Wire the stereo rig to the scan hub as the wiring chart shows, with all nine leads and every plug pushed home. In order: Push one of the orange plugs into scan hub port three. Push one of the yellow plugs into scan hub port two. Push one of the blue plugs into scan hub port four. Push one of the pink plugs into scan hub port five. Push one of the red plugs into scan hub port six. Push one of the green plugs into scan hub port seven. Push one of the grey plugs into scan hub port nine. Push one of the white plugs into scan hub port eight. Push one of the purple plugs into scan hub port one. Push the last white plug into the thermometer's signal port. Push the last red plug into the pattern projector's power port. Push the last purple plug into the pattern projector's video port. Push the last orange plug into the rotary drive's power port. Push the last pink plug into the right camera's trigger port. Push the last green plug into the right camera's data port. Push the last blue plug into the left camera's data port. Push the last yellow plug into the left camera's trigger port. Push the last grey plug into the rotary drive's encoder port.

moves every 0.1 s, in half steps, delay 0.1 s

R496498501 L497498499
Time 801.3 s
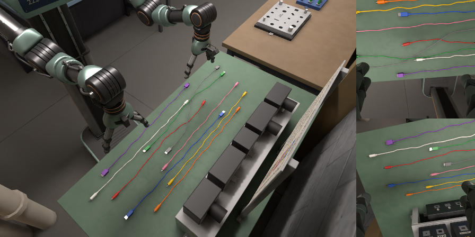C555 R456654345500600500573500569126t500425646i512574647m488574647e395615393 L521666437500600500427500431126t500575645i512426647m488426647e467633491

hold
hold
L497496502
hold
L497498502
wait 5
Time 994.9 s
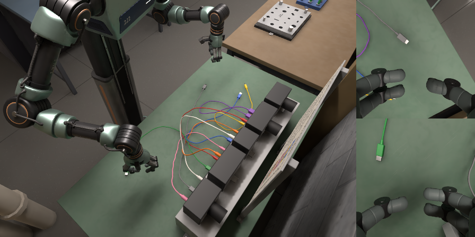C555 R460707338504600498599496515019t500482629i512518630m488518631e384633356 L543693483500600500479500598026t500522630i512479630m488479630e480655528

R421572558499540498500
R426566552499528498500
R448548537500514500500
R470528523
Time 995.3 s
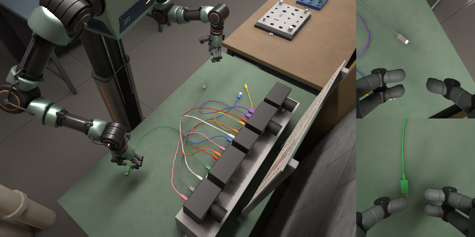C555 R444722350505600497599495488019t500482629i512518630m488518631e372631370 L542693483500600500479500598026t500522630i512479630m488479630e480655528

R487512509
R497502502500500500500
hold
hold
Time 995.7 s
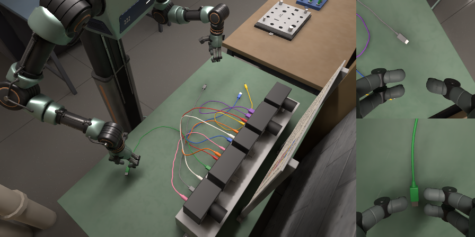C555 R441725351505600497599495488019t500482629i512518630m488518631e370632373 L543693483500600500479500598026t500522630i512479630m488479630e480655528

R499508498t500498500i500502500m500502500
R498520497
R499536498i500501500m500501500
R499548498
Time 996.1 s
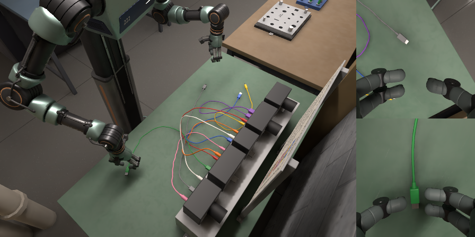C555 R441728351505600497599495488022t500480629i512519630m488519631e371633375 L542693483500600500479500598026t500522630i512479630m488479630e480655528

R500540500
R500524500
R500512500
hold
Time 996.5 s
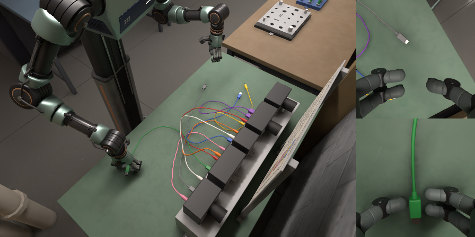C555 R441736350504600497599495488022t500480629i512519630m488519631e375638380 L543693483500600500479500598026t500522630i512479630m488479630e480655528

hold
Rt500499501
Rt500504501i500496500m500496500
Ri500495500m500495500
Rm500495500
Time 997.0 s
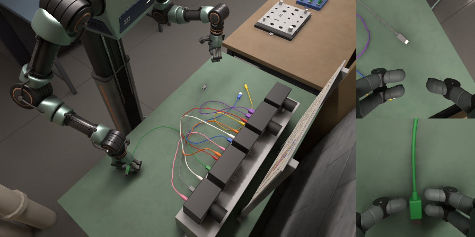C555 R441736350504600497599495488019t500482628i512518630m488518631e375639380 L542693483500600500479500598026t500522630i512479630m488479630e480655528

Rt500503501i500495500m500495500
Ri500495500m500495500
Rt500497501i500495500m500499500
Rt500497501i500495500
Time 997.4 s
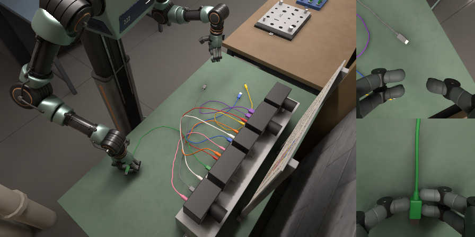C555 R441736350504600497599495488011t500485629i512512630m488513631e375639380 L542693483500600500479500598026t500522630i512479630m488479630e480655528

Rt500501499i500498499m500497498
Rt500509496i500495497m500492496
Rt500515492i500491494m500487493
Rt500517490i500488492m500486492
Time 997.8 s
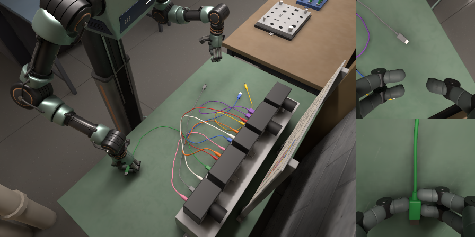C555 R441736350504600497599495488009t500485628i512510630m488512630e375639380 L543693483500600500479500598026t500522630i512479630m488479630e480655528

Ri500488493m500485492
Ri500488493
Ri500488493
hold
R498498501
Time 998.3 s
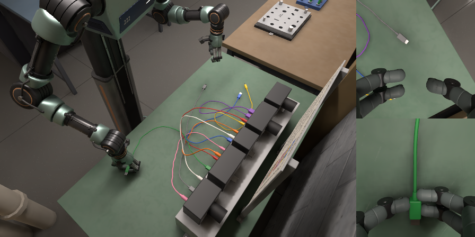C555 R441736350504600497599495488008t500486628i512509629m488512630e375639380 L543693483500600500479500598026t500522630i512479630m488479630e480655528

R500484500500498500500
R504464499500494500500
R522436493500484500500
R542414484500472500500
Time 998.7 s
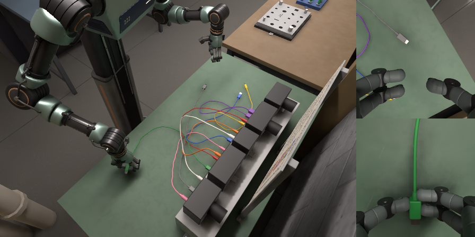C555 R442731350505600497599495491007t500486628i512509629m488512630e374637378 L543693483500600500479500598026t500522630i512479630m488479630e480655528

R565410476501460502500
R587410468499448503500
R595416466499446503500
R595418466498446501500
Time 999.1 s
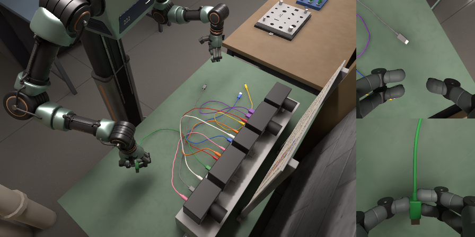C555 R458711344504600498597496524007t500486629i512508629m488512630e379635366 L542693483500600500479500598026t500522630i512479630m488479630e480655528

R596422464498444501500
R601428461498444501500
R606440461498446501500
R612452459498448501500
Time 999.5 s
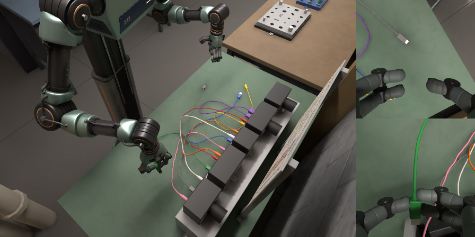C555 R480695335504600499579497562007t500486629i512508629m488512630e399644361 L543693483500600500479500598026t500522630i512479630m488479630e480655528

R605482456497460499500
R590512454497474499500
R559524466497486499500
R529522478
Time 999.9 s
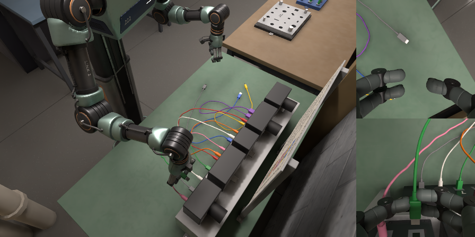C555 R502693326504600500560498580007t500486629i512508629m488512630e428649362 L543693483500600500479500598026t500522630i512479630m488479630e480655528

R509514489
hold
hold
hold
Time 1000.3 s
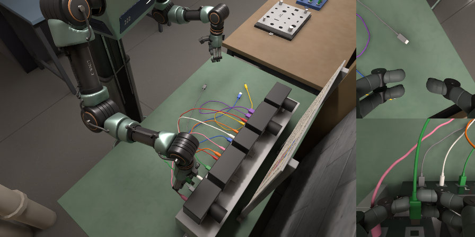C555 R504696323504600499559498581007t500486629i512508629m488512630e433649363 L542693483500600500479500598026t500522630i512479630m488479630e480655528

R504498495
R511498491500502500500
R514498488
R512498489
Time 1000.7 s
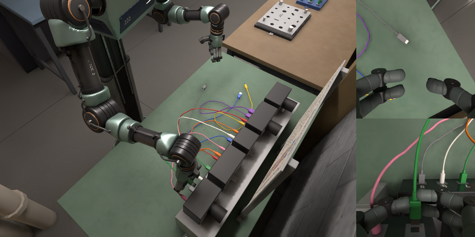C555 R506696322504600499560498580007t500486629i512508629m488512630e435649362 L543693483500600500479500598026t500522630i512479630m488479630e480655528

R511496491
R510496493
R510498493
R513496491
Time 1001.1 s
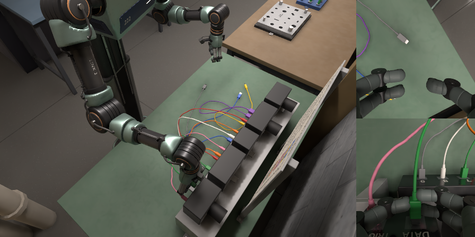C555 R508696320504600499560499580007t500486629i512508629m488512631e438648361 L543693483500600500479500598026t500522630i512479630m488479630e480655528

R514494488
R516494487
R519492485
R522492483
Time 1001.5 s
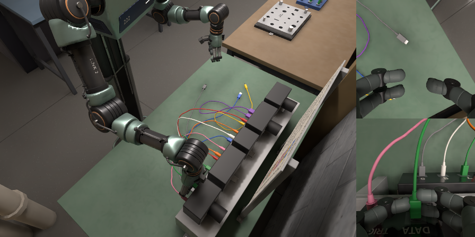C555 R510696318503600499560498580007t500486629i512508629m488512631e441647361 L542693484500600500479500598026t500522630i512479630m488479630e480655528

R521492484
hold
R512492489
R507494493t500517489i500487493m500484491
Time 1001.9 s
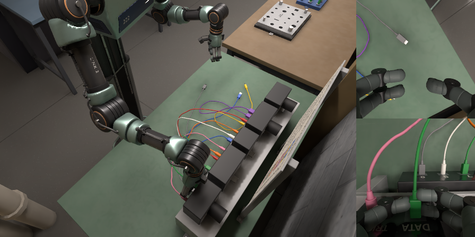C555 R510696318503600499560498580007t500486629i512508629m488512631e443646360 L542693484501600500479500598026t500522630i512479630m488479630e480655528

R503496498
R500498500
R500498500
hold
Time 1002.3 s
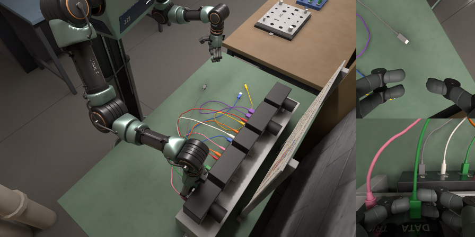C555 R510696318504600499560499580007t500486629i512508630m488512631e441647361 L543693483500600500479500598026t500522630i512479630m488479630e480655528

hold
R500498500t500516490i500489493m500486492 L509506492500496500500t500499499m500501500
R498498501t500508495i500497497m500494496 L523516480500490500500t500496498i500503499m500504499
R498496501t500498500i500507500m500503499 L545530460499474498500t500498500i500501500m500501500
R497494502t500495501i500510501m500507500 L562544444498458497500t500495499i500504499m500504499
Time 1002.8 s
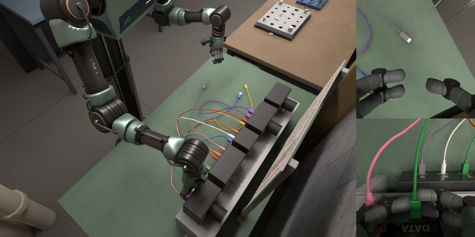C555 R510696318504600499560498580008t500486629i512509630m488512631e441647361 L545695481500600500475500597025t500521629i512480630m488480630e481656523

R494484506501502502500t500494501i500510501m500507500 L574552434498448497500t500500501i500501500m500501500
R484474513501506502500i500506501 L579556431498444497500t500501501i500500501m500500501
R461464531500516500500t500498500i500502500m500502500 L581558427497440495500
R439464553501528502500t500500499 L579558428498440494500
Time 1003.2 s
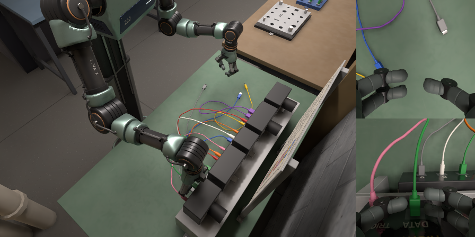C555 R509693319504600499561499579021t500480630i512519631m488519631e439647360 L561706467502600499442502581020t500519629i512482630m488482630e490658505

R425476574501534504500t500501500m500499500 L574560434498446494500t500501500
R421492591502538503500 L562560444498458494500
R426508598502538503500 L537550468499476496500
R430516600502538503500 L517536489499488498500
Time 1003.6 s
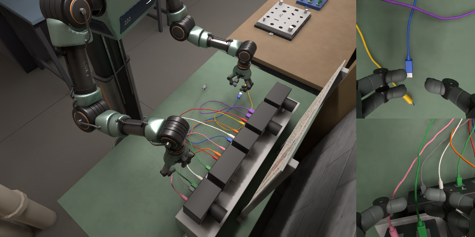C555 R494688334502600498579499562021t500480629i512519630m488519631e423651365 L577720452505600500415504553022t500520630i512481631m488481631e504653490

R436516595504534502500 L504520499499496498500
R444514585504526502500
R458510564501516502500
R475506538
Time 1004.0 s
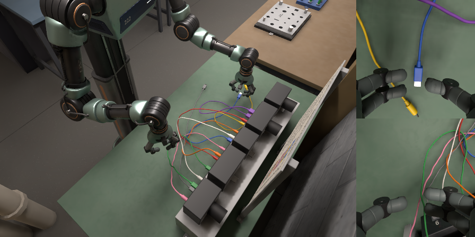C555 R481692354500600500591500541021t500481630i512519630m488518631e408654380 L579725450505600500413505549023t500521630i512481631m488481631e507652487

R489502517
hold
hold
hold
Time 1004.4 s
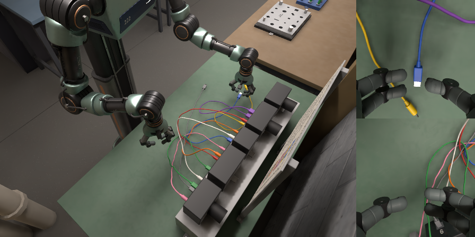C555 R478693359500600499592500538021t500481630i512519630m488518631e406655386 L579725450505600500413505549023t500521630i512481631m488481631e507652487

R498498501500502500500 L497508502
L498520504
L498536504
R498500501 L498546504
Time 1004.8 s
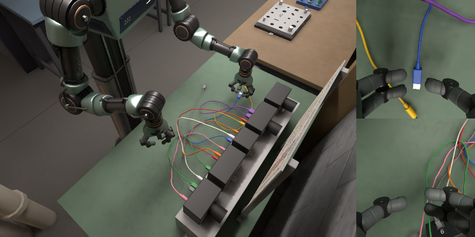C555 R478693359500600500593500538021t500481630i512519630m488518631e406655386 L579727450505600500413505549023t500521630i512481631m488481631e508651487

L497538502
L498524501499500498500
L498510501
hold
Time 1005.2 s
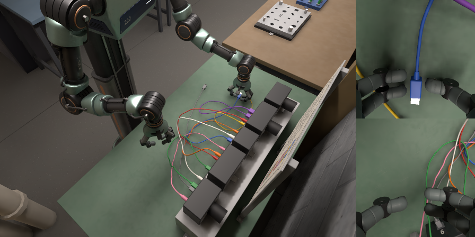C555 R478693359500600500593500538021t500481630i512519630m488518631e406655386 L579736451506600500413505549022t500520629i512481631m488481631e510650487

hold
L498502501
Lt500501501
Lt500497501i500504500m500505500
Lt500496501i500505500
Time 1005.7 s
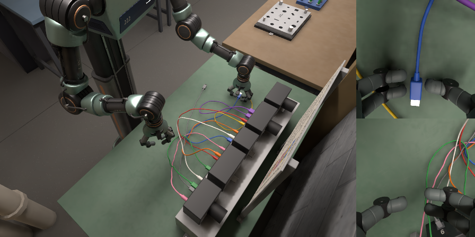C555 R477693359500600500593500538021t500481630i512519630m488518631e406655386 L579736451506600500413505549022t500520629i512481631m488481631e510650486

Lt500496501i500505500m500506500
Lt500497501i500505500m500506500
Lt500498501i500505500m500506500
Lt500503501i500505500m500500499
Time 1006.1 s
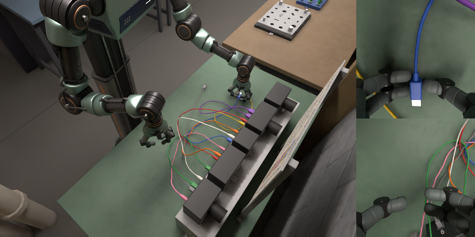C555 R477693359500600500593500538021t500481630i512519630m488518631e406655386 L579736451506600500413505549012t500516629i512487631m488487631e510650486

Li500505500
Lt500498499i500502499m500504498
Lt500490495i500506496m500510495
Lt500484491i500510493m500514493
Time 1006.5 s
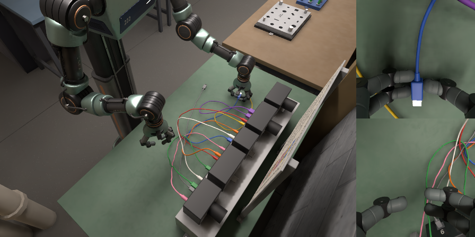C555 R478693359500600500593500538021t500481630i512519630m488518631e406655386 L579736450506600500413505549010t500517628i512491630m488489630e510650486

Lt500483490i500512492m500515492
R498498501 Li500512493
Li500512493
Lt500483490m500516492
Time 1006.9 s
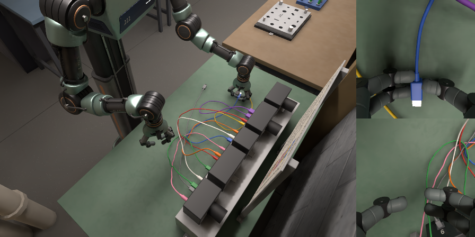C555 R477693359500600500593500538021t500481630i512519630m488518631e406655386 L579736451506600500413505549008t500515628i512492629m488489630e510650486

Li500512493
L499500503500502500500
L499490503500506500500
L498476501500514500500
L498458501500532500500
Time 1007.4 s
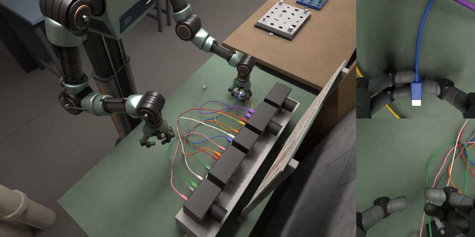C555 R478693359500600500593500538021t500481630i512519630m488518631e406655386 L579735451506600500414505552007t500515629i512492630m488489631e510651487

L499444498500550500500
L501438497500560500500t500483489i500513493m500517491
L501438494501564502500
L507436488501568502500
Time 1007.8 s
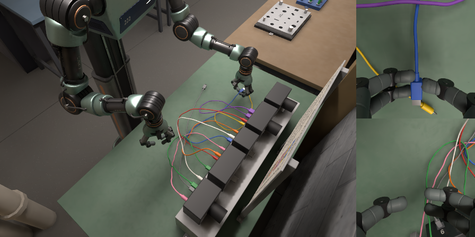C555 R477693359500600500593500538021t500481630i512519630m488518631e405655386 L579723450506600498440505580007t500515629i512492630m488489631e507652488

L508438483501568502500
L508436480500568500500
L508438480502568499500
L511438476502570499500
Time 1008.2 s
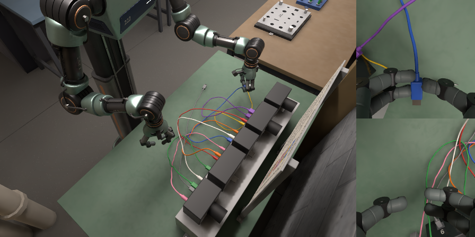C555 R478693359500600500593500538021t500481630i512519630m488518631e406655386 L581709446504600496487504599007t500515629i512492630m488489631e508651487

L509440474503568501500
L514442474501568502500
L519448471500566500500
L528466462500562500500
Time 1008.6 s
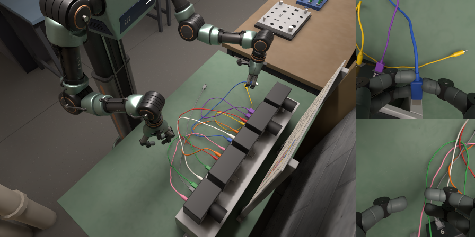C555 R477693359500600500593500538021t500481630i512519630m488518631e405655386 L584697440502600496539503592007t500515629i512492630m488489631e513648482

L533488459500552500500
L531504467502534499500
L523512480501516497500
L510510493499504498500
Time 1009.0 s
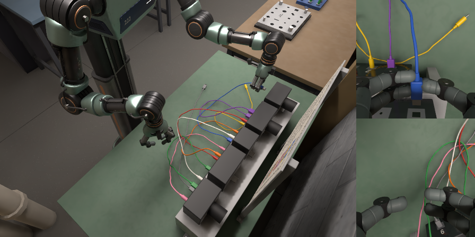C555 R478693359500600500593500538021t500481630i512519630m488518631e405655386 L591695432500600496567502574007t500515629i512492630m488489631e521640475

hold
hold
hold
L505496497499498498500
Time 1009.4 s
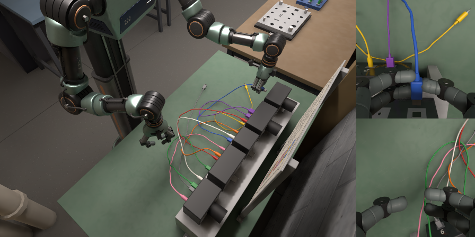C555 R477693359500600500593500538021t500481630i512519630m488518631e405655386 L592696431501600496567503574007t500515629i512492630m488489631e522639474

L510494493498498497500
L512496492
L511498491
L511496491
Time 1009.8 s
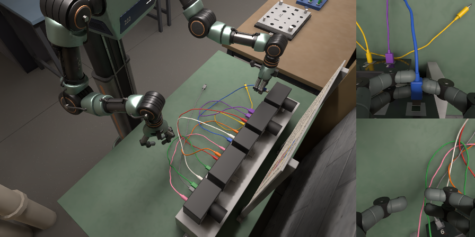C555 R478693359500600500593500538021t500481630i512519630m488518631e405655386 L594696430502600495567502574007t500515629i512492630m488489631e524638474

L509496492500498500500
L512496492
L512498492
L515494490
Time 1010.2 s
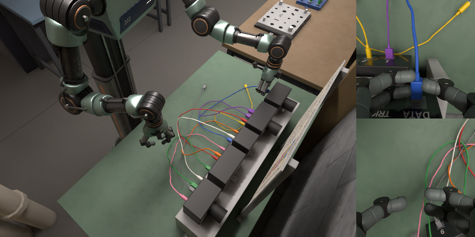C555 R477693359500600500593500538021t500481630i512519630m488518631e405655386 L597696428502600495566502575007t500515629i512492630m488489632e527635472

L514494488
L519492485
L521490484
L520490487t500482488i500513492m500518490
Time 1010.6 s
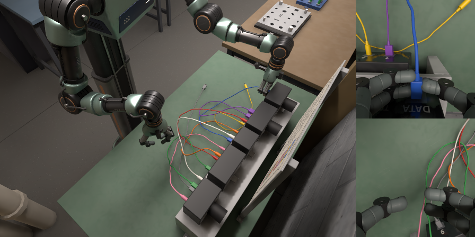C555 R477693360500600500593500538021t500481630i512519630m488518631e406655386 L598696426501600496566502575007t500515629i512492630m488489632e530631470

hold
L512490492
L507492496
L502496499
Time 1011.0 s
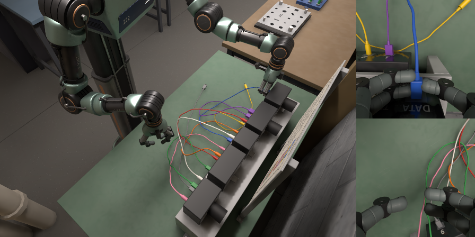C555 R477693359500600500593500538021t500481630i512519630m488518631e406655386 L598696426502600495566502575007t500515630i512492630m488489632e530630470

L498496501
L498496501
hold
hold
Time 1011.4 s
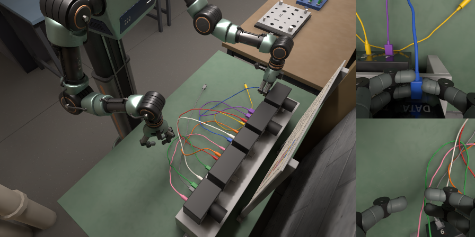C555 R478693359500600500593500538021t500481630i512519630m488518631e406655386 L598696426502600495566502575007t500515630i512492630m488489632e529632471

L498498501t500483489i500512492m500516490
Lt500491494i500503496m500507494
L497496502t500501499i500493500m500496498
L495494503t500505500i500490501m500493499
L492484506500496500500t500506501i500490501m500493499
L484474513500488500500
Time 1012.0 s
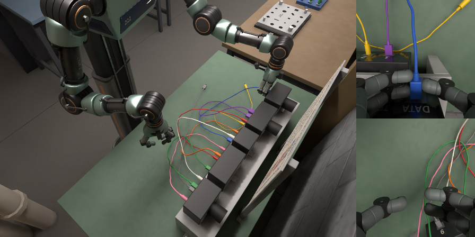C555 R478693359500600500593500538021t500481630i512519630m488518631e405655386 L598696427502600495566502575013t500517629i512487630m488486631e528633471

L471466524500470500500t500501500i500498500m500498500
L457466536500452500500
L453476546499440503500
L461490553499434503500
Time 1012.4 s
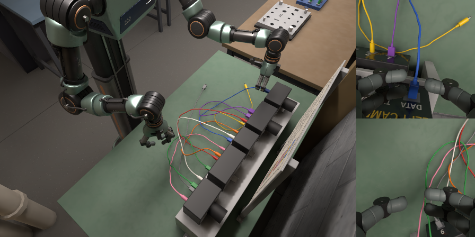C555 R477693359500600500593500538021t500481630i512519630m488518631e405655386 L592689431504600495548502588022t500520630i512481631m488481630e521640474

L474502558501432502500
L485508560501430502500
L492512560498430501500
L499516560498432501500
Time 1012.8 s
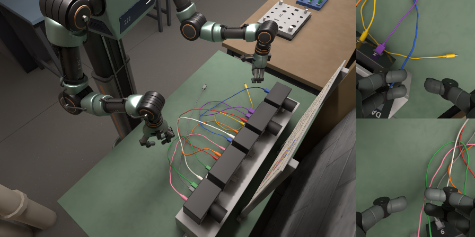C555 R477693359500600500593500538021t500481630i512519630m488518631e405655386 L586689443505600497499503600022t500520630i512481631m488481630e515647482

L501516559498432501500
L501516559500432500500
L501516559500432500500
L501516559498432501500
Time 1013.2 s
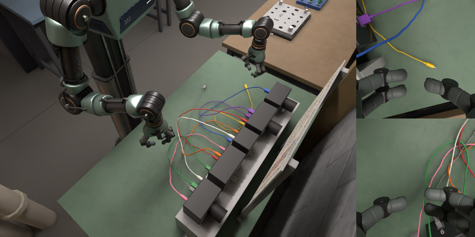C555 R478693359500600500593500538021t500481630i512519630m488518631e405655386 L587693456505600499449504586022t500520630i512481631m488481630e514650492

L501518559497430499500
L502518561499430498500
L499516560500430500500
L501516559500432500500
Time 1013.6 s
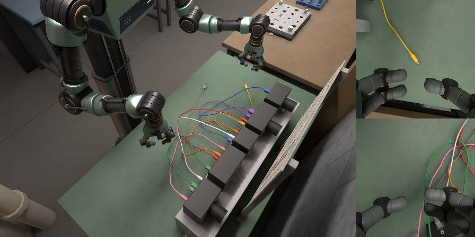C555 R478693359500600500593500538021t500481630i512519630m488518631e405655386 L587697469506600501413505549022t500520630i512481631m488481630e513651504

L502518564499432498500
L502520568499432498500
L501522577499438498500
L503522580499450498500
